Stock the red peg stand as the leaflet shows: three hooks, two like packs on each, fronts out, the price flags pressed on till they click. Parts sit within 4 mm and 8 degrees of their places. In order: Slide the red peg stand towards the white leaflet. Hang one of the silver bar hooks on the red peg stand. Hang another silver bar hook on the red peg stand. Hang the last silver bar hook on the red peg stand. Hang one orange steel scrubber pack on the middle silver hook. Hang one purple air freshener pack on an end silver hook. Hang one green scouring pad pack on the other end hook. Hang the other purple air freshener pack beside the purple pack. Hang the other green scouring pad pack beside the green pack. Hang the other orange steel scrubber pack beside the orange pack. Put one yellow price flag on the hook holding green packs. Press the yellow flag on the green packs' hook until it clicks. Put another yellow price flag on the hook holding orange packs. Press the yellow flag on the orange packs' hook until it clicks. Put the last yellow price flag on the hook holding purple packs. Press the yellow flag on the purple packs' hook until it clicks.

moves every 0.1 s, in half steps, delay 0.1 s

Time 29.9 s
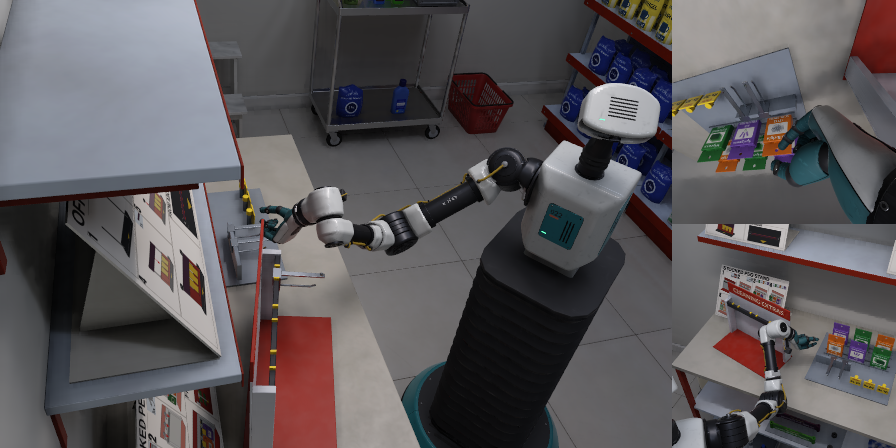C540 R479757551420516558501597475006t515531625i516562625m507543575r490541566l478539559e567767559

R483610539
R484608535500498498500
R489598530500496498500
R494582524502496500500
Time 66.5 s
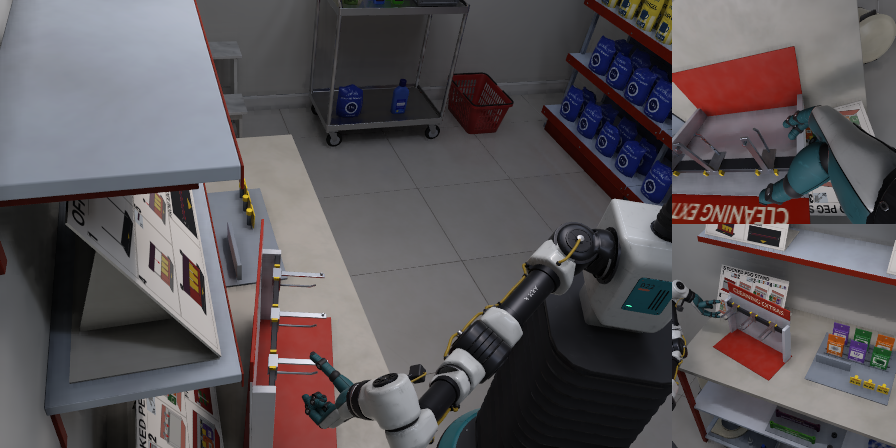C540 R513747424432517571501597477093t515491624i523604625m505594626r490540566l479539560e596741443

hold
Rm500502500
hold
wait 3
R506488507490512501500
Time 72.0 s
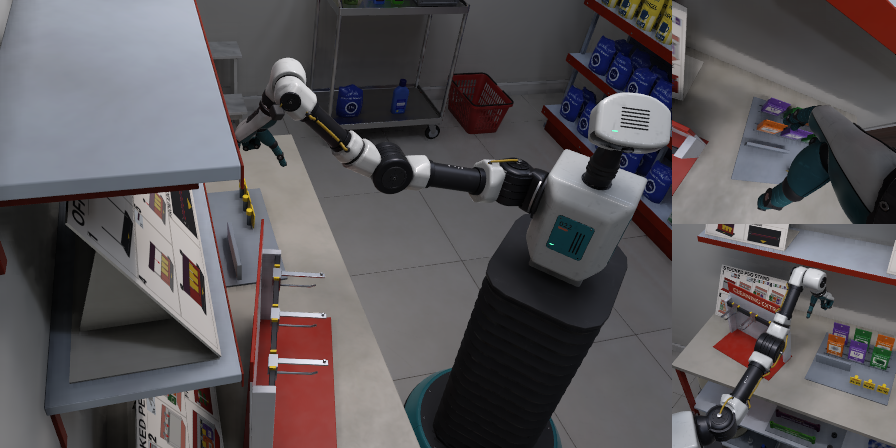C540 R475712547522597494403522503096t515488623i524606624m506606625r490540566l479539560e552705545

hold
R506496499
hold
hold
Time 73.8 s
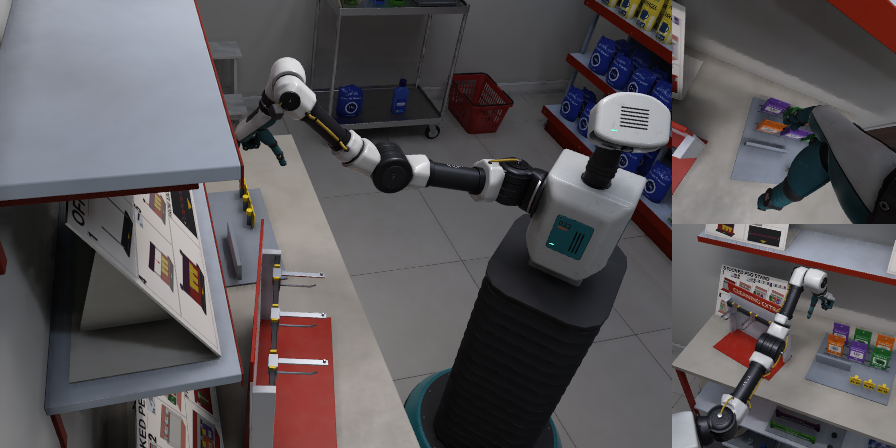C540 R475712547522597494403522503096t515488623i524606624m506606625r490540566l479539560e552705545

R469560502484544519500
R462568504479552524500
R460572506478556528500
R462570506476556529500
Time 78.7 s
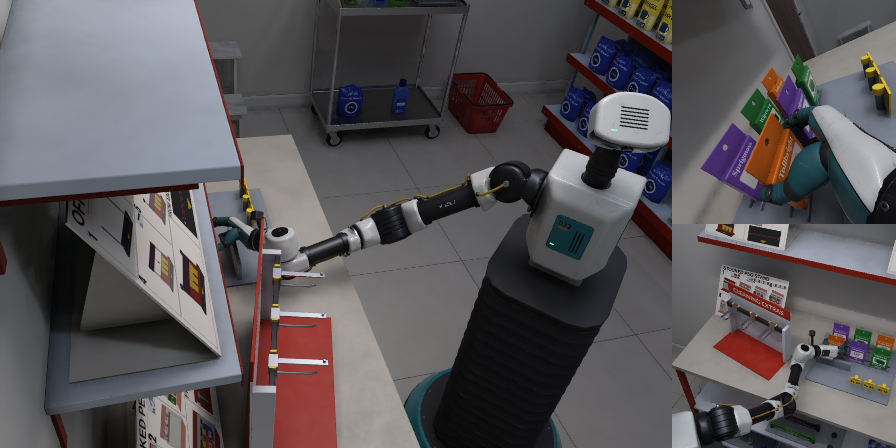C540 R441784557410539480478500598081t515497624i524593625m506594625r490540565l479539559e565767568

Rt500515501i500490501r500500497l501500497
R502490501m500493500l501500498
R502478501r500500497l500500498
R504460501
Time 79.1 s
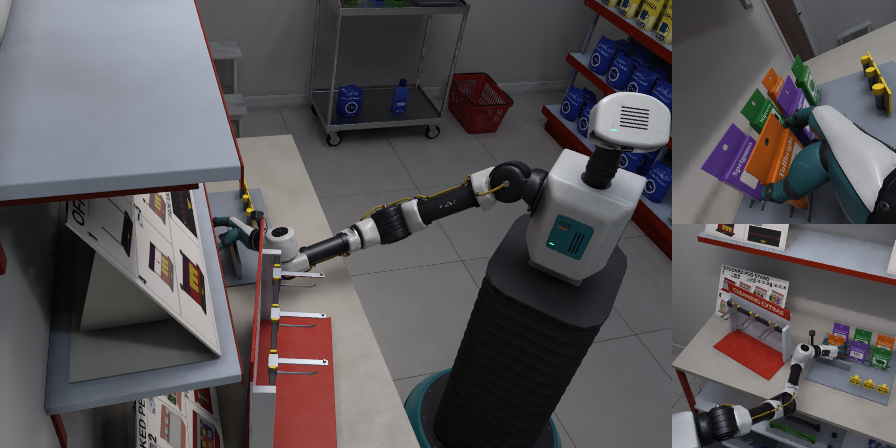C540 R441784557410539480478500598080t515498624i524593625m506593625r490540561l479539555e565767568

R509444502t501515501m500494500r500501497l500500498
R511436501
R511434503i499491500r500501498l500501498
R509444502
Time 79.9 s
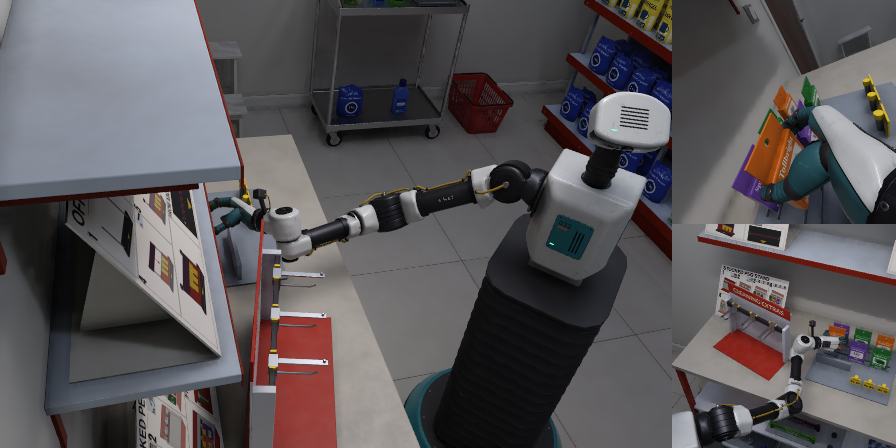C540 R443767558410539480479500598080t515497624i524592625m506593625r490541557l478541552e563763575

Rt502515502r500502499l500501500
hold
R506494499
R521488493500504502500t501513501i499492501m500495500
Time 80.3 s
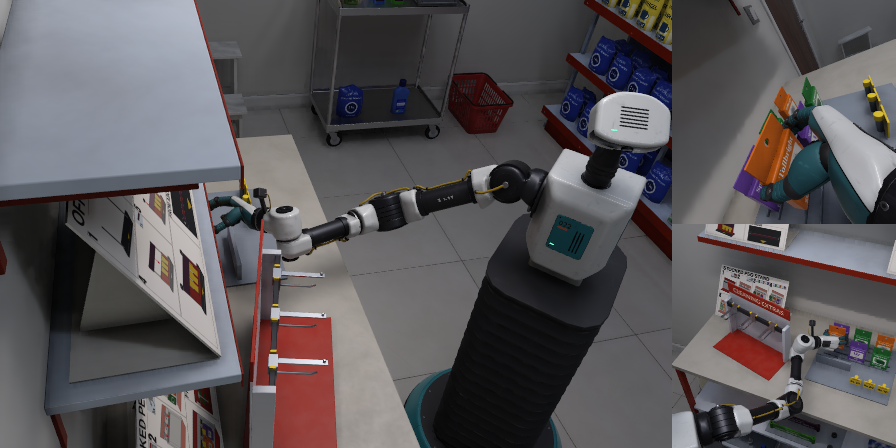C540 R443766558410539480478500598080t515497624i524592625m506593625r490543556l478542551e563763575

R543480483500508502500t501512501i499493501m500496500
R571476470502510501500t501511501
R593476460503514503500t501510501
R606486454502514501500m500496500
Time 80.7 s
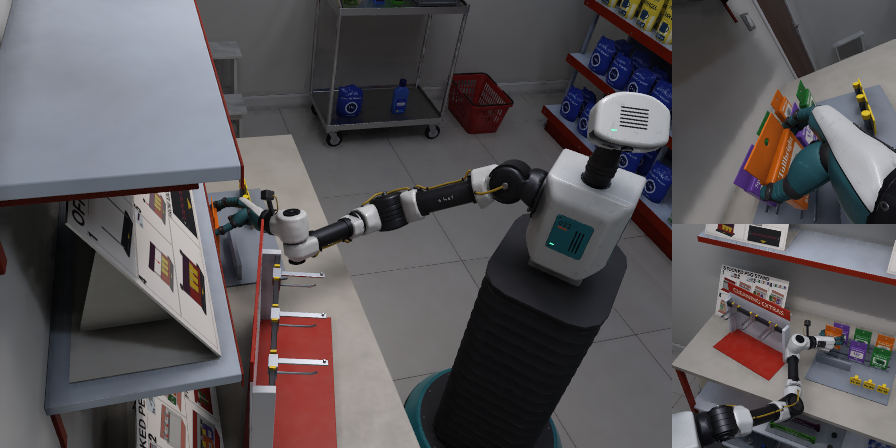C540 R450764555409539484483499598081t516497624i524593625m506593625r490543556l478542551e564764577

R610496453502512501500t500510501i500493500m500497500
R610506455502510500500r500500501
R608514456502510500500
R608522454500508500500
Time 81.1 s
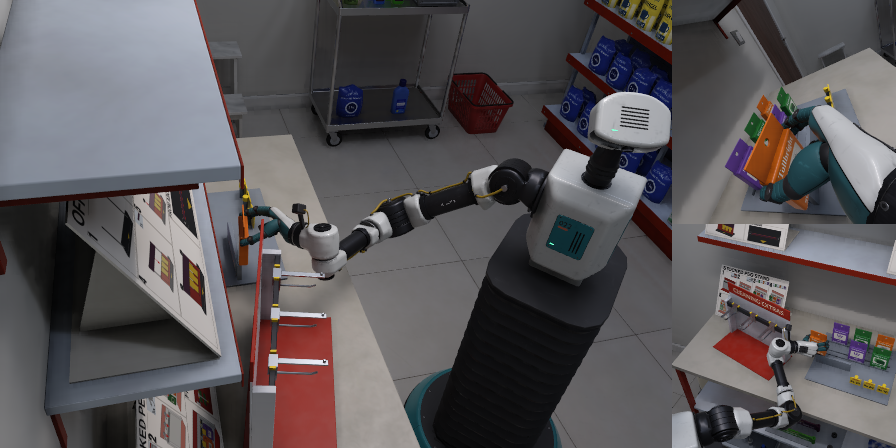C540 R470763546408538493491497600081t516497624i524592625m506593625r490543556l478542551e570771578

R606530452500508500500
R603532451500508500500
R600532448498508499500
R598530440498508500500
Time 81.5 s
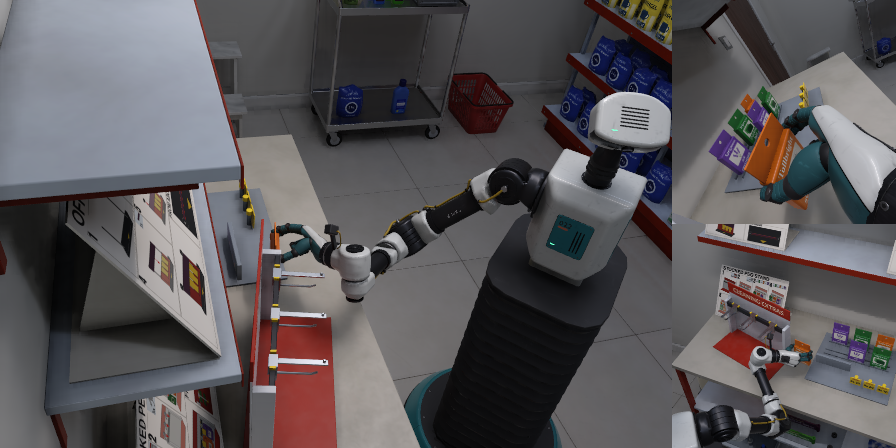C540 R491769537408538498497497600081t515497624i524592625m506593625r490543557l478542551e580783570

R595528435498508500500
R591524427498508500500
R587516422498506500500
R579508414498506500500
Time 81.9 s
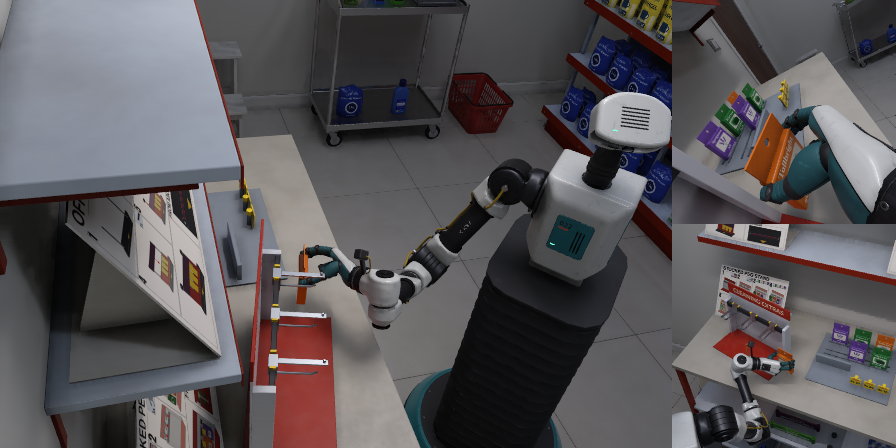C540 R509775525408539502502499600081t515497624i524592625m506593625r490543557l478542551e595793554

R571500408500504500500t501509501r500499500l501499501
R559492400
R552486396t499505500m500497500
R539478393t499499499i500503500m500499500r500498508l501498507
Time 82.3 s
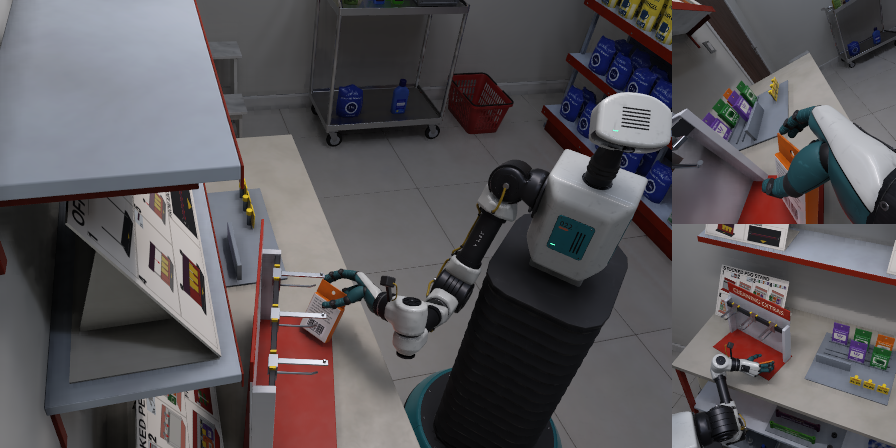C540 R524776507408539505505499600068t516505625i524586625m506591625r490542557l478541552e609795534

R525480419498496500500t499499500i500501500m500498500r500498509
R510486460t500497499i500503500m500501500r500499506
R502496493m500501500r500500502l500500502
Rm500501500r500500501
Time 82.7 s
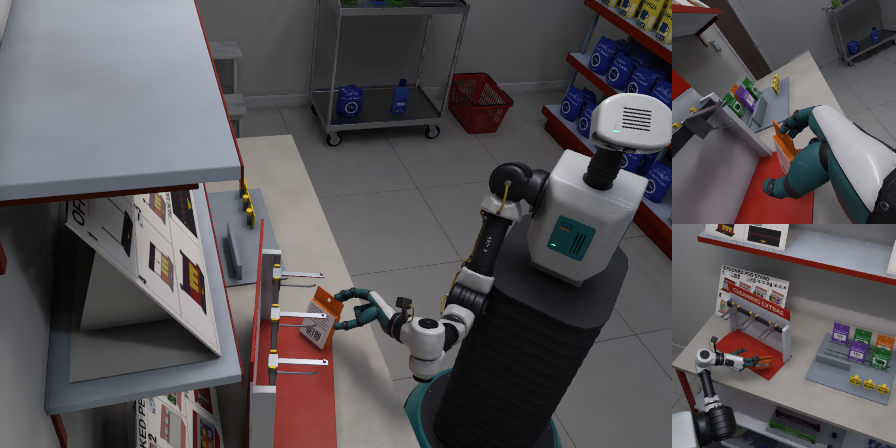C540 R529773492408539504504499600068t515505625i524588625m506589625r490540564l479539558e614790520

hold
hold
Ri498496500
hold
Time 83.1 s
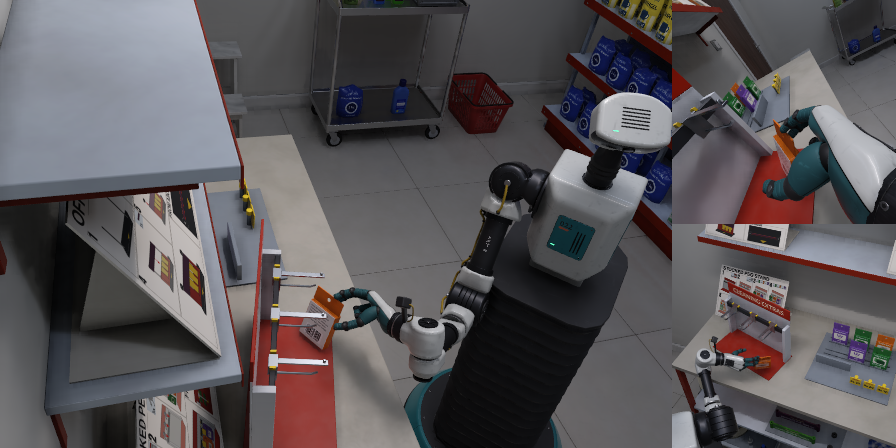C540 R529773491408539504504499600070t515504624i524589625m506590625r490540566l479539559e614790520

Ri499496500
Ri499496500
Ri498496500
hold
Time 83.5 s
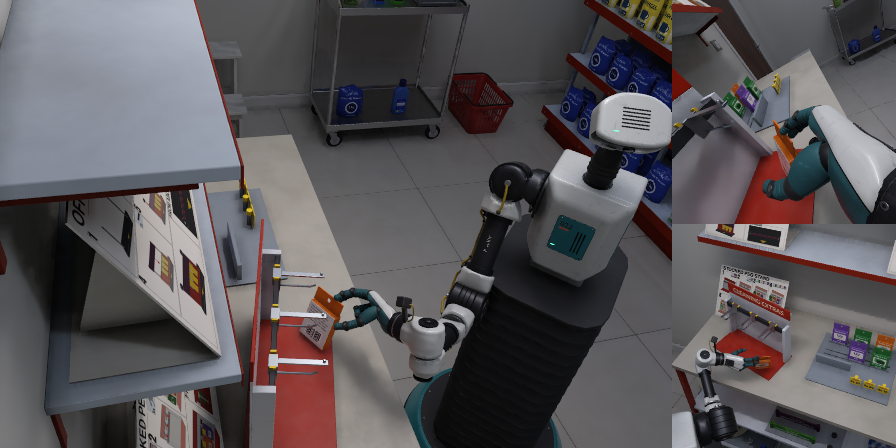C540 R529773492408539504504499600068t515504624i522586625m506590625r490540566l479539559e614790520

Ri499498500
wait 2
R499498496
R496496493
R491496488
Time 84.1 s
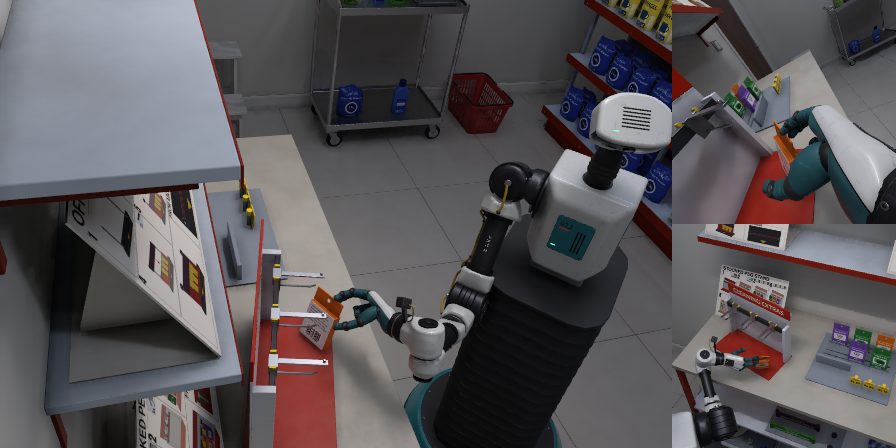C540 R528773491408539504504499600068t515504624i522586625m506590625r490540566l479539559e614790520

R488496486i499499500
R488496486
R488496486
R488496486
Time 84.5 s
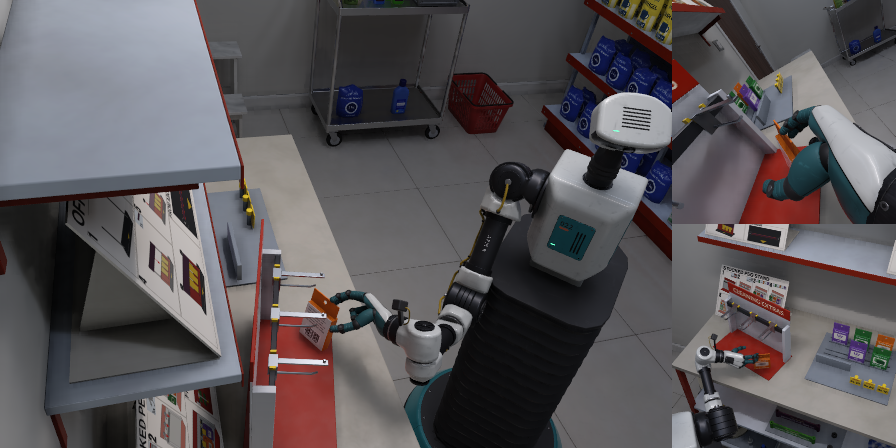C540 R526773489408539504504499600069t515504624i523586625m506590625r490540566l479539559e611788518

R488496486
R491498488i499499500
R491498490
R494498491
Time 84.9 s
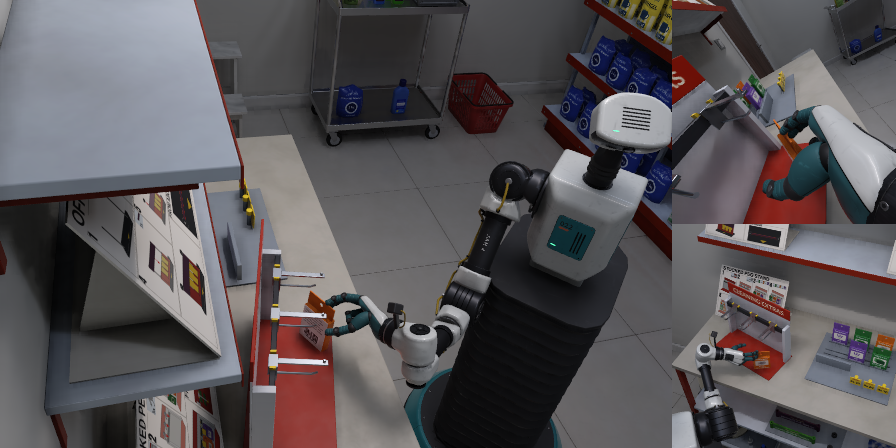C540 R523772486408539504504499600069t515504624i523586625m506590625r490540566l479539559e609786516

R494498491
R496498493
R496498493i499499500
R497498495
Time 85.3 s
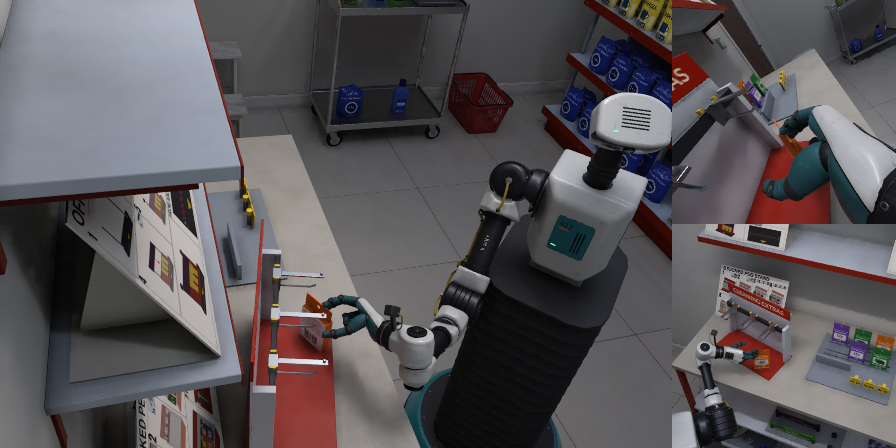C540 R522772484408539504504499600069t515504624i523586625m506590625r490540566l479539559e608785515

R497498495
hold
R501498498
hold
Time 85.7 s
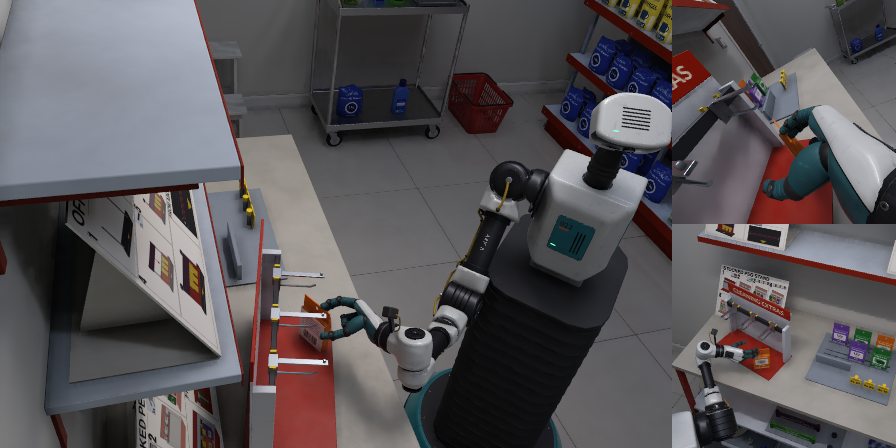C540 R521772483408539504504499600069t515504624i523586625m506590625r490540566l479539559e607784514

hold
R502488500t500489501i501515500m500510500
R504480501t500486500i501518500m500514500
R505474503m500511500
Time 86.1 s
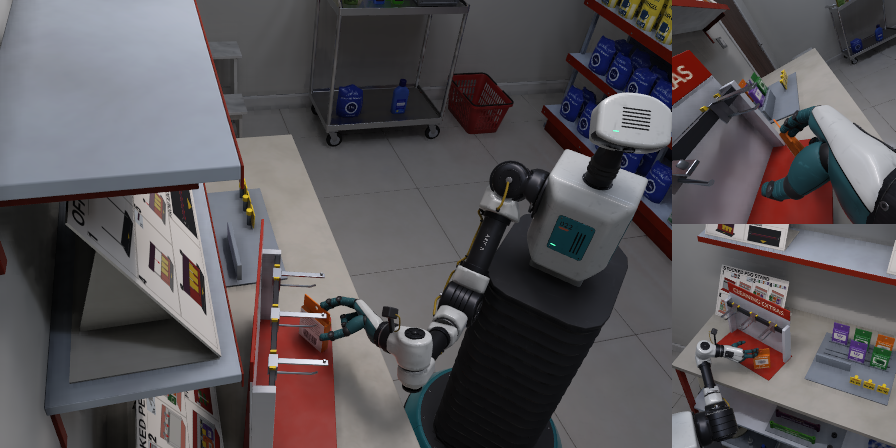C540 R521772483408539503503499600083t515498625i523595626m506596626r490540566l479539559e607784514

R510478508i500505499
R523484517
R534494528500498500500i500499500
R534508537501488496500
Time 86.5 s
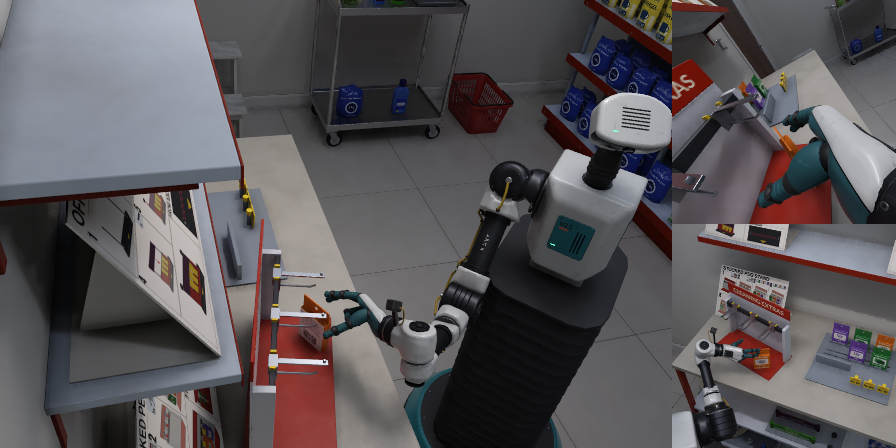C540 R523769485408539503503500600096t515491624i524604625m506603626r490540566l479539559e608784514

R525522543502476493500
R513532542502468491500
R504536540503464489500
R499538535503462489500
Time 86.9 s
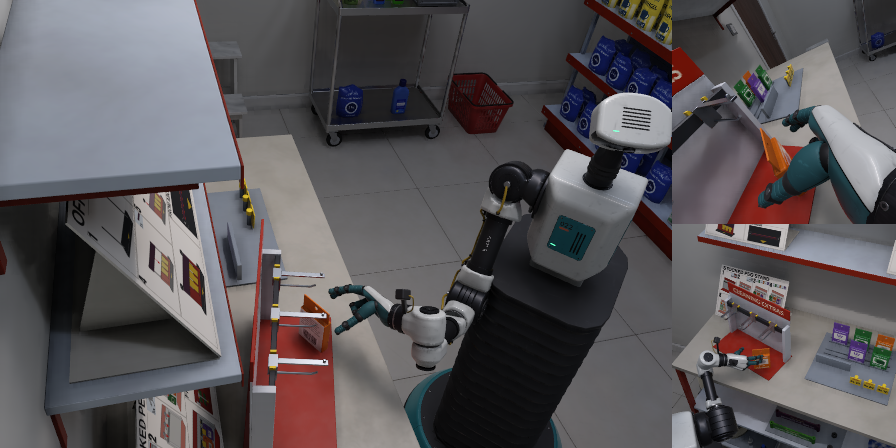C540 R527774492411544488486499599096t515491624i524603625m506603626r490540566l479539559e615792524

R496538534503462489500
R496540534503462489500
R496538534503462489500
R496538534505462488500
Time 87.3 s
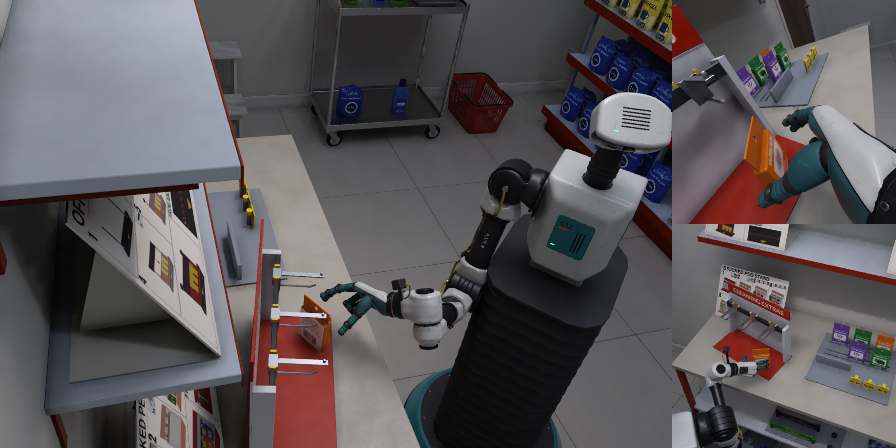C540 R526783498421551467461499592096t515491624i524603625m506603626r490540566l479539559e618799541

R493534531505464488500
R490530527506466490500
R489524521504472493500
R492518517503480495500
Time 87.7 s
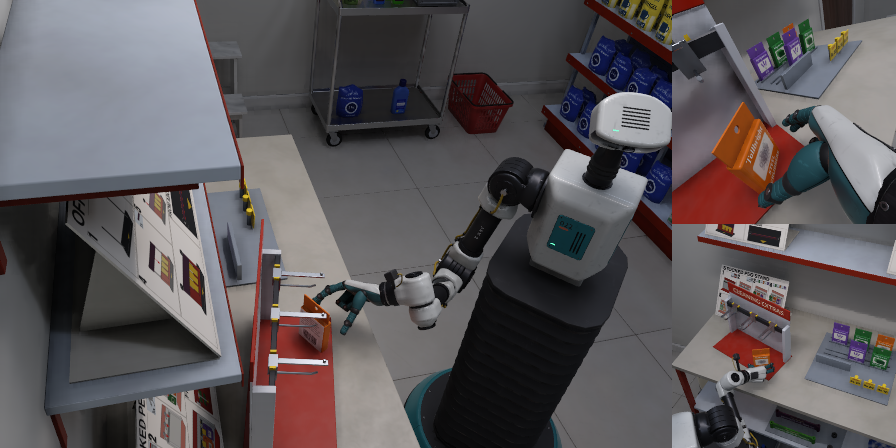C540 R525790504435558451439499580096t515491624i524603625m506603626r490540566l479539559e615801561

R494510510503488495500
R499504504501494498500
hold
hold
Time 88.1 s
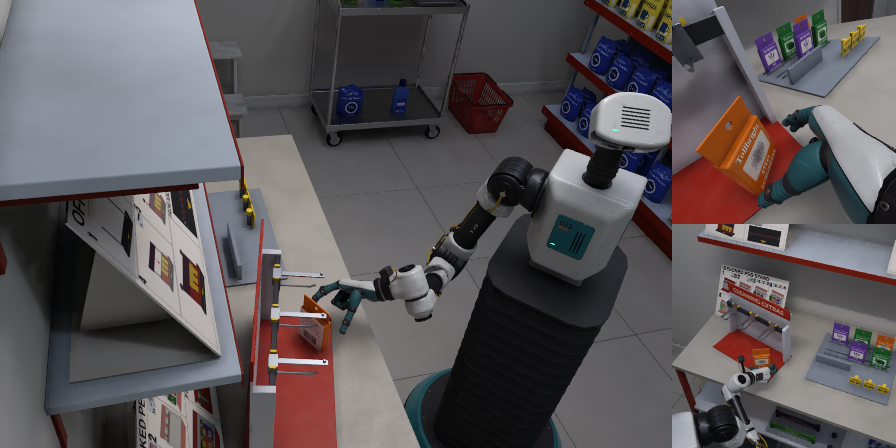C540 R524793505440560447433500574096t515491624i524603625m506603626r490540566l479539559e611799570

R502496500500500500500
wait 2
R488504486t500497499i500503499m500503499
R477508473500498500500
R469512467m500503500
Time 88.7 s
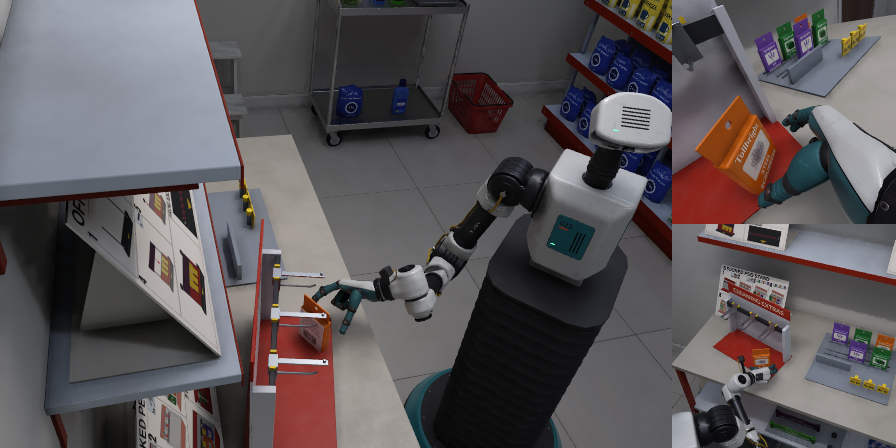C540 R523793505441560447433500574096t515490624i524604625m506604625r490540566l479539559e610799570

R471510468
R477508475
R484504479
R493502489
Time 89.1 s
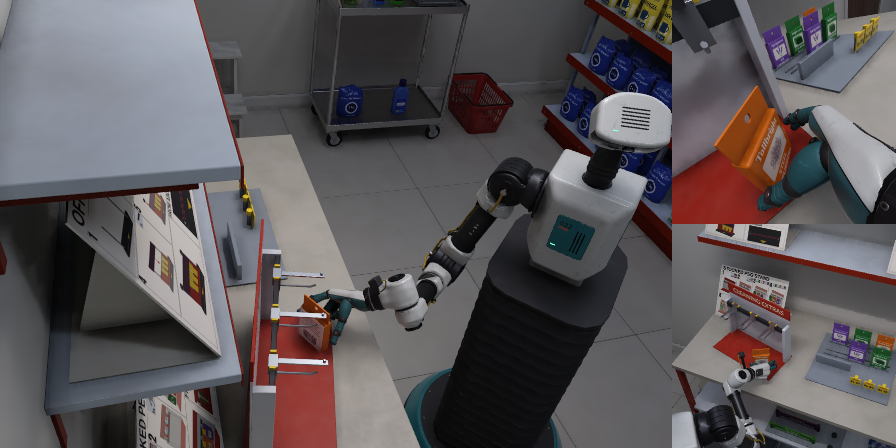C540 R517796499441560446433500574096t515488623i524606624m506607625r490540566l479539559e607799564

R499500496
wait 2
R502496500
hold
R500496498
hold
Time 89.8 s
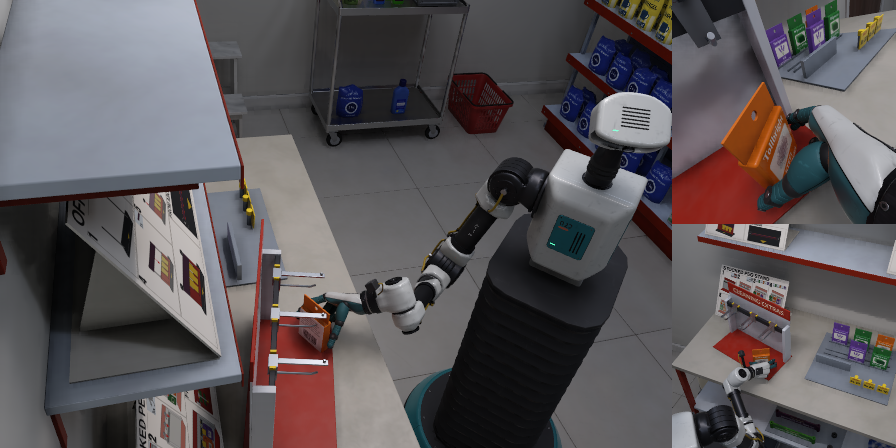C540 R516796497441560446433500574096t515488623i524606624m506607625r490540566l479539559e607798562

hold
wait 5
Rt500511502i500492502m500494500
Rt500517502i500484502m500488500
Rt500514501i500485501m500488500
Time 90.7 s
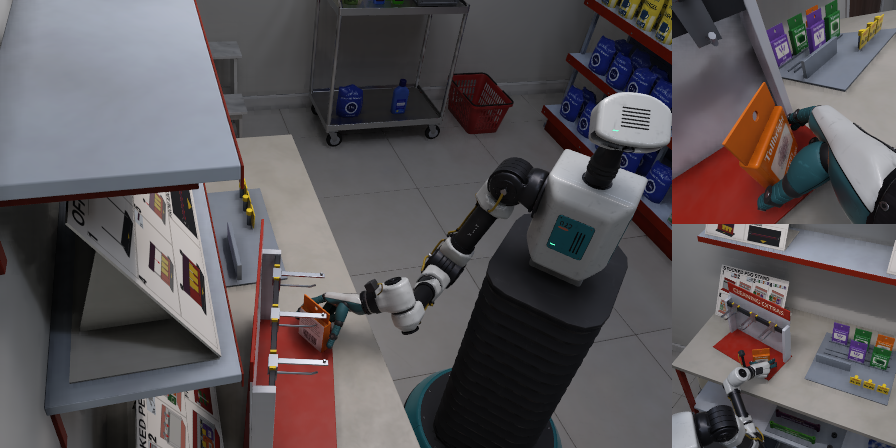C540 R515796497441560446433500574096t515490624i524604624m506605625r490540566l479539559e607798562

Rt500498500i500502500m500489500
Rt500503501i499501500m500502500
Rt501511502i499498501m500502500r500500497l500500498
Rt500517502i499493501m500499500
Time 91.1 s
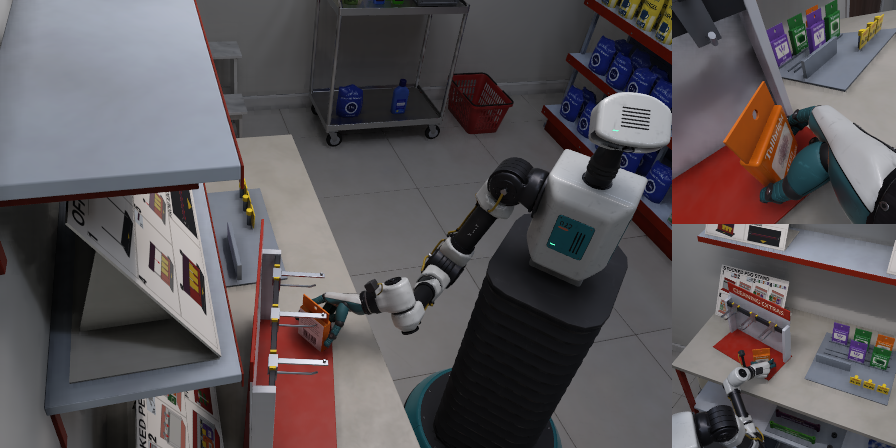C540 R515796497441560446433500574085t515495624i524597626m506595625r490540566l479539559e607798562

Rt500512501i500494501m500496500r500500497l501500497
R502496500i500492501m500494500r500500497
R502486500l501501498
R504474501t500511501m500495500r500500497l500500498
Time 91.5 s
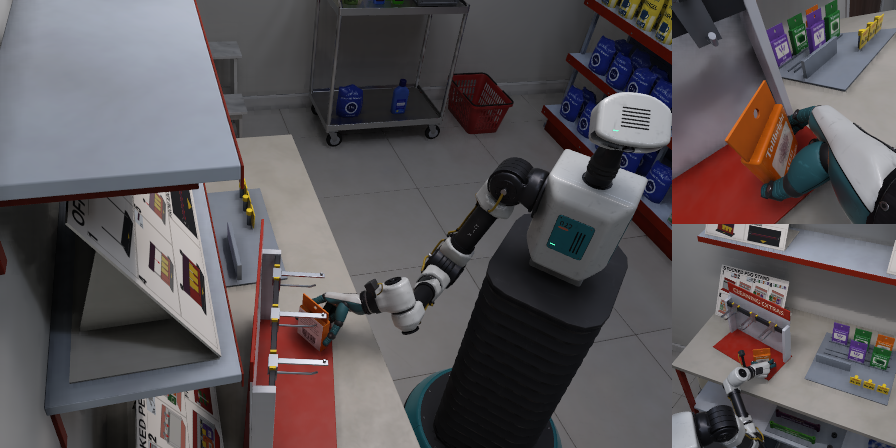C540 R515796497441560446433500574082t515500625i524597625m506597625r490540562l479539556e607798562

R515468511500500502500i500494501l500500498
R526474522t501512501r500501497l500500498
R528484528
R522488523r500501498l500501498
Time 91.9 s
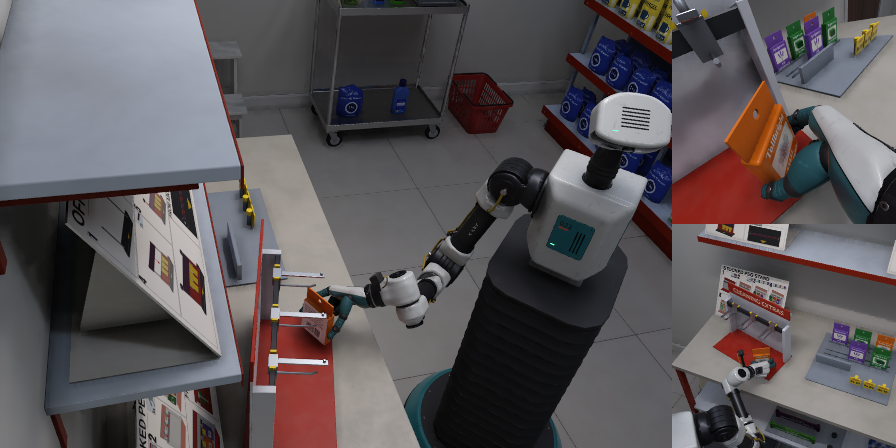C540 R518792500441560446433500574082t515500625i524596625m506596625r490541559l479540553e607798564

R513492511
R507496502r499501498
hold
Rr500501499l500501499
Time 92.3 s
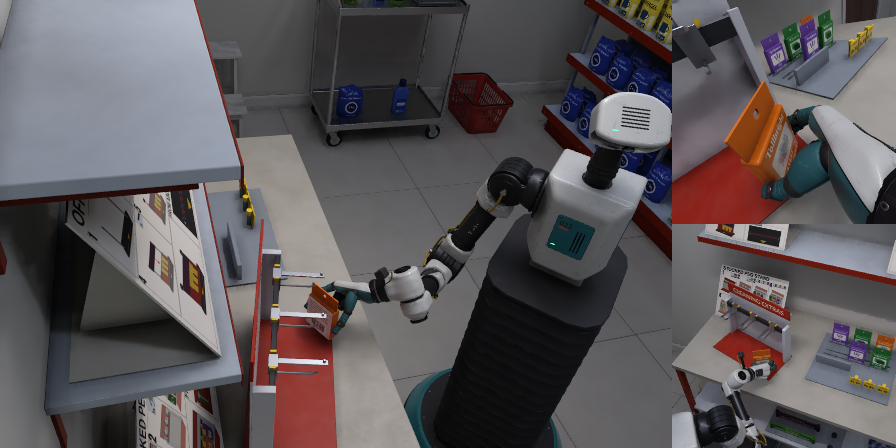C540 R520791502441560446433500574081t515500625i524596625m506596625r490542557l479541552e608799567

hold
R509494496500504500500t501510501i499495501m500497500r500501499
R521492484500514502500t501509501
R534490471501524504500t501508501i500496501
R541488457499532502500t501507501m500498501
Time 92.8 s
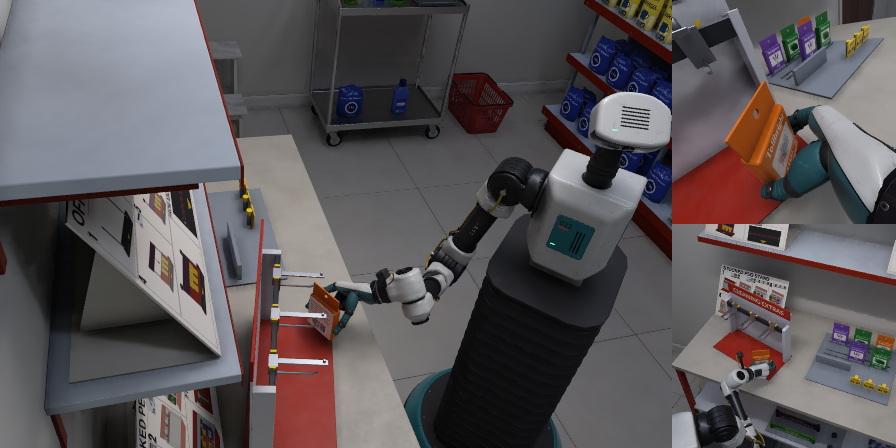C540 R522790501439560448435499576082t515500625i523596625m506596625r490543556l478542551e610800563

R538488447498538500500t501506501
R529488443495540497500m499498500
R516486440497542497500r500500501
R507478438498540499500i500496501
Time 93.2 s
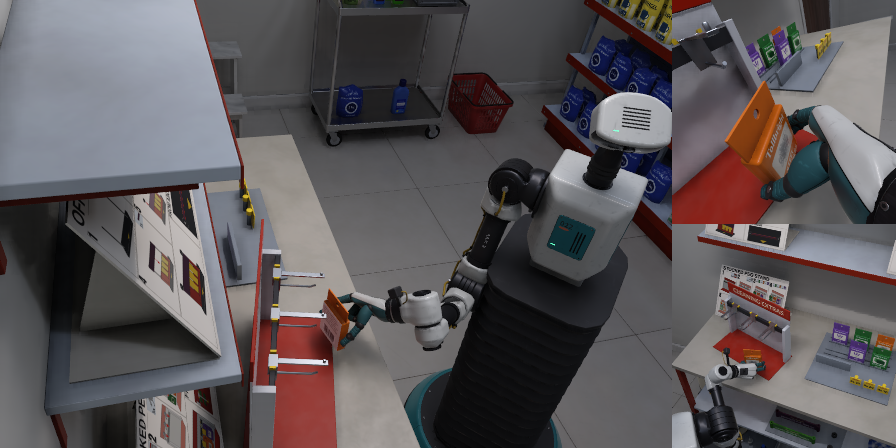C540 R528789492428559464456500590083t515499625i524596626m506596626r490543556l478542551e620799539

R502470427500540500500m500499500l500500501
R498460418500540502500
R491456416502536501500
R485458425500532500500
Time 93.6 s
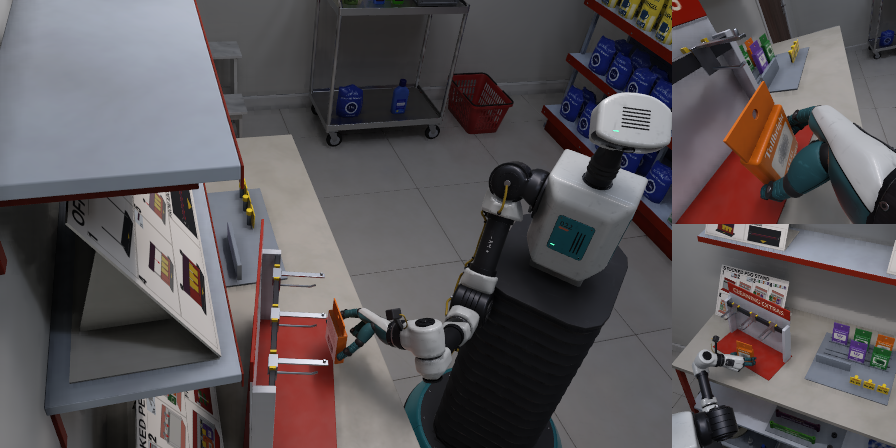C540 R528784479421559486482501598083t515499625i524597626m506597625r490543557l478542552e616788517

R484468446500524498500
R485476467497516497500
R490486484500510498500
hold
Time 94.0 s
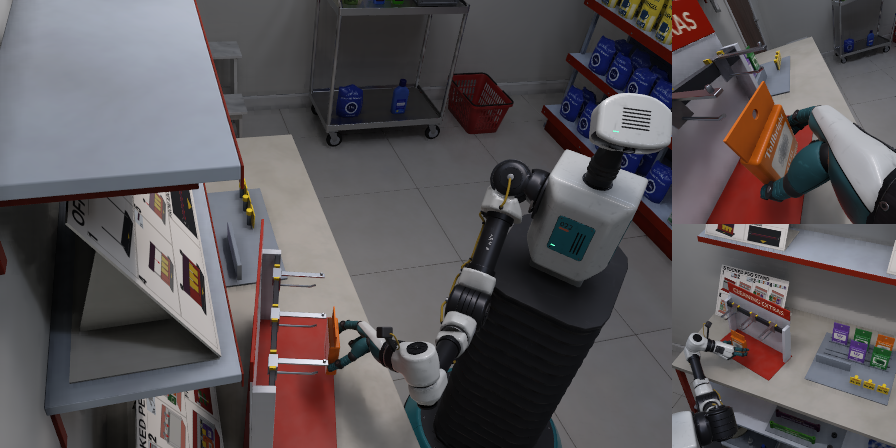C540 R525778468420560500501500600083t515499625i524597626m506597625r490543557l478542552e607774502

R502496500500500500500
Rt501506500i499496500l501500500
hold
hold
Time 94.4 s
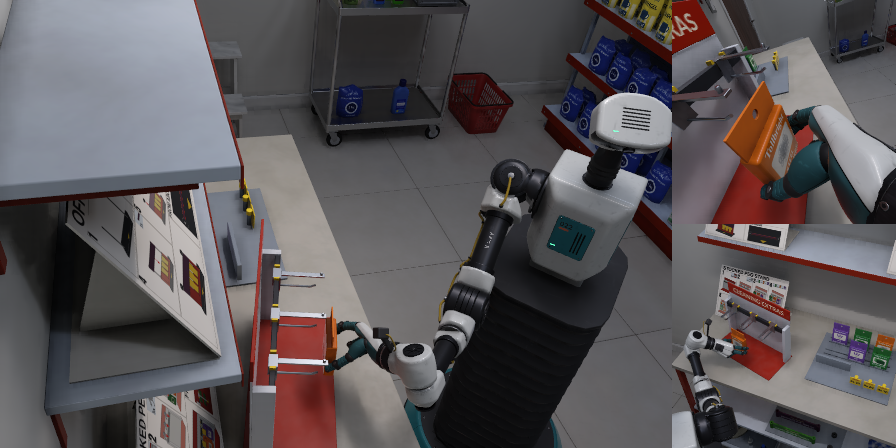C540 R524777467420560502503501600083t515499625i524597626m506597625r490543557l478542552e606772501

hold
hold
R505498503
hold
hold
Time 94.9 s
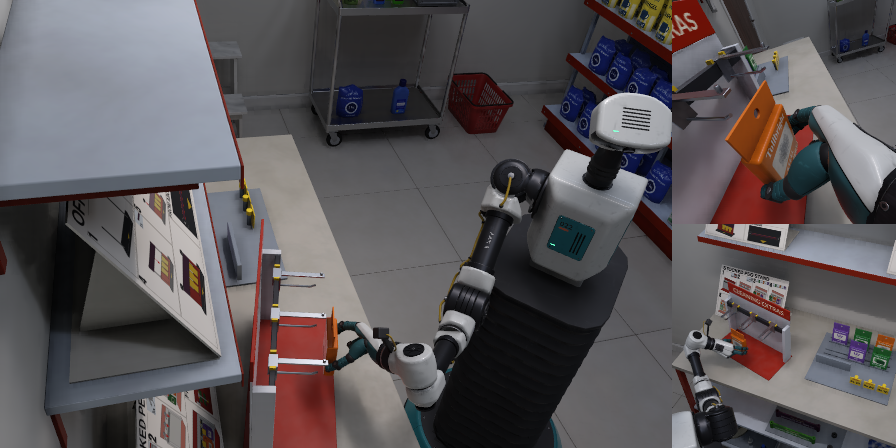C540 R524778467420560501502501600082t516499624i523596625m506597625r490543557l478542552e606772501

hold
R486496502
R469496502501500498500t499506501i500497501
R461496502
R467496500
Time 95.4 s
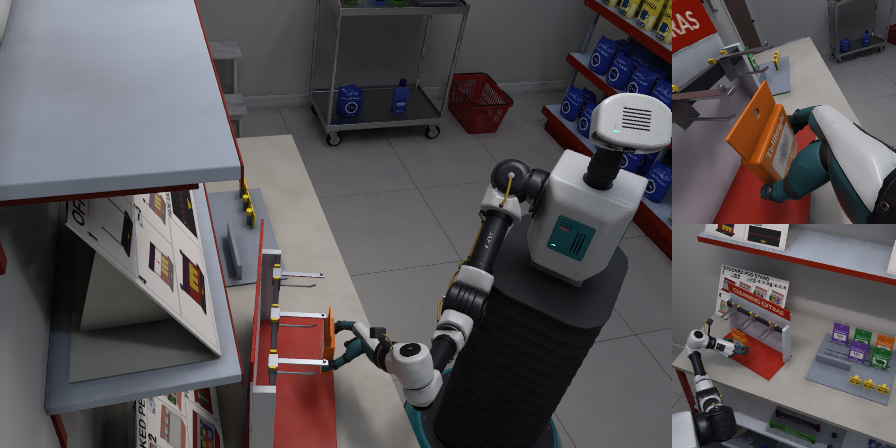C540 R522778467420560502503500600082t515499624i523596625m506597625r490543557l478542552e604771501

R475498500
R481498499
R482502501
R477502500
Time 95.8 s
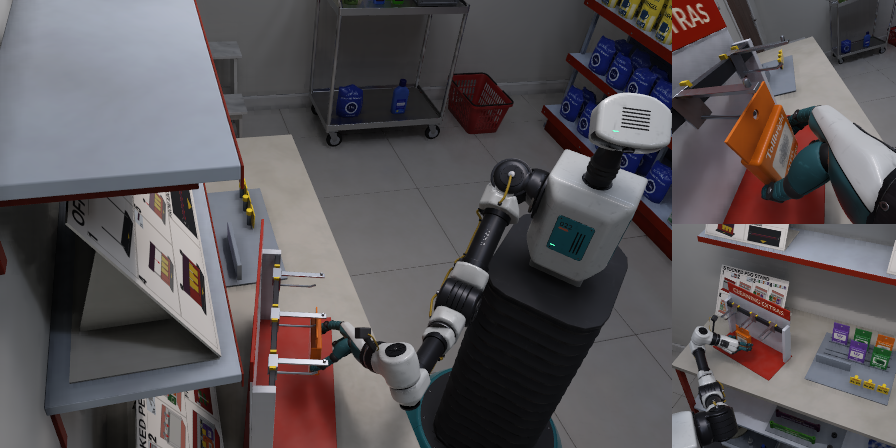C540 R515778467421561502503500600083t514499625i523597626m506597625r490543557l478542552e600767501

R471502499
R465498499t502506501
R459496500
R455494501
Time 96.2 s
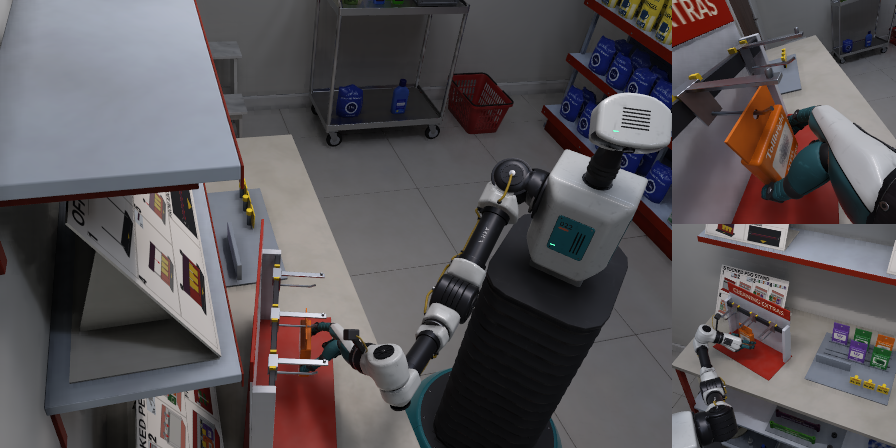C540 R509779467421561502502500600083t514499625i523597626m506597625r490543557l478542552e596763500

R459494500
R467494500
R479494499
R489496499
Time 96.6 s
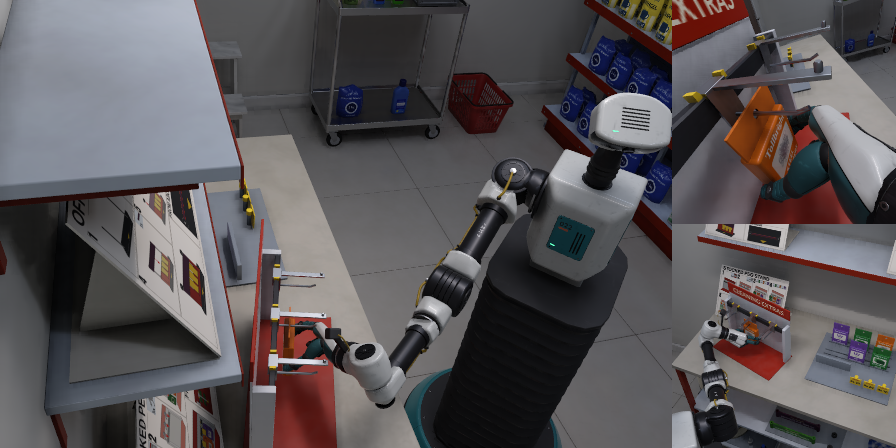C540 R501779467421561502503500600083t515499625i523597626m506597625r490543557l478542552e590756498

R498500500
R500504502
R502504501
hold
